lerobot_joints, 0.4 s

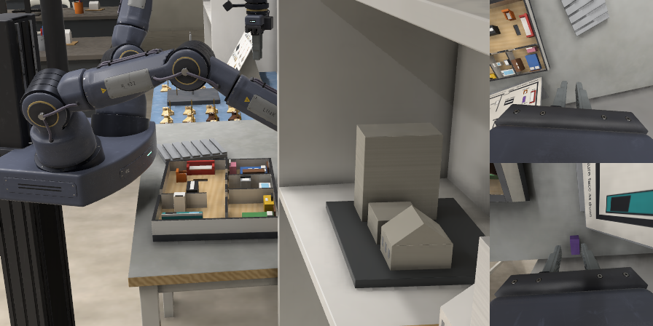R joints -9 78 -18 43 -8 60 77, 666 -158 50, 2 -7 -100, 93 37 0, 38. L joints 42 8 22 91 -23 74 -16, 387 431 335, 0 0 -100, 0 100 0, 16. Torso joints 591. Base. Camera 867 -1549 709, -24 91 -33, 97 25 -2
{"right_j1.pos": -9.2, "right_j2.pos": 78.3, "right_j3.pos": -17.8, "right_j4.pos": 43.0, "right_j5.pos": -7.6, "right_j6.pos": 60.2, "right_j7.pos": 77.4, "right_grip.pos": 34, "left_j1.pos": 42.5, "left_j2.pos": 8.5, "left_j3.pos": 21.8, "left_j4.pos": 91.5, "left_j5.pos": -22.6, "left_j6.pos": 74.5, "left_j7.pos": -16.0, "left_grip.pos": 15, "t1.pos": 590.5, "forward.pos": 0.0, "left.pos": 0.0, "turn_left.pos": 0.0}

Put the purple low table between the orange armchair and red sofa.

{"right_j1.pos": -7.8, "right_j2.pos": 80.7, "right_j3.pos": -17.6, "right_j4.pos": 37.9, "right_j5.pos": -7.5, "right_j6.pos": 62.4, "right_j7.pos": 76.4, "right_grip.pos": 34, "left_j1.pos": 42.5, "left_j2.pos": 8.5, "left_j3.pos": 21.8, "left_j4.pos": 91.5, "left_j5.pos": -22.6, "left_j6.pos": 74.5, "left_j7.pos": -16.0, "left_grip.pos": 15, "t1.pos": 590.6, "forward.pos": 0.1, "left.pos": 0.0, "turn_left.pos": 0.0}
